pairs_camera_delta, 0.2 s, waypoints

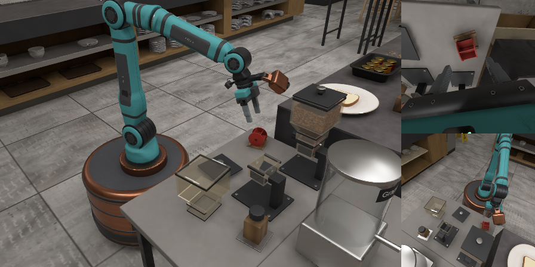R 208 -74 1242, 31 88 35, 51 -47 72, 72. Camera 752, -3 -84 -54

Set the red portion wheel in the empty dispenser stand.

position x=+2 y=+3 z=+2 rotation rx=+0.3 ry=+0.3 rz=-0.3
